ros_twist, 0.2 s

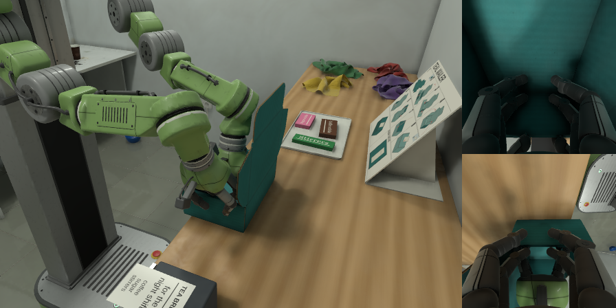R 557 -144 883, 6 41 -91, -100 4 -4, 32, tips 19 -26 148, 18 22 148, -18 21 147, -18 -23 147. L 555 -98 823, 1 -25 -97, 100 -2 1, 36, tips 18 26 147, 18 -26 146, -18 -27 147, -18 25 147. Base. Camera 783 -631 1317, -32 80 -51, 92 39 2

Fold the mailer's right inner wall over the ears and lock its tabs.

right_twist: {linear: {x: -0.027, y: -0.059, z: 0.112}, angular: {x: -0.13, y: 0.00, z: 0.00}}
right_gripper: {position: 0.063}
right_thumb: {thumb_x: 0.000, thumb_y: -0.012, thumb_z: -0.002}
right_index: {index_x: 0.000, index_y: 0.012, index_z: -0.003}
right_middle: {middle_x: 0.000, middle_y: 0.026, middle_z: -0.003}
right_ring: {ring_x: 0.000, ring_y: -0.015, ring_z: -0.002}
left_twist: {linear: {x: -0.004, y: -0.001, z: 0.002}, angular: {x: 0.00, y: 0.00, z: 0.00}}
left_gripper: {position: 0.044}
left_thumb: {thumb_x: 0.000, thumb_y: 0.000, thumb_z: 0.000}
left_index: {index_x: 0.000, index_y: -0.005, index_z: 0.001}
left_middle: {middle_x: 0.000, middle_y: 0.000, middle_z: 0.000}
left_ring: {ring_x: 0.000, ring_y: 0.000, ring_z: 0.000}
cmd_vel: {linear: {x: 0.000, y: 0.000}, angular: {z: 0.00}}
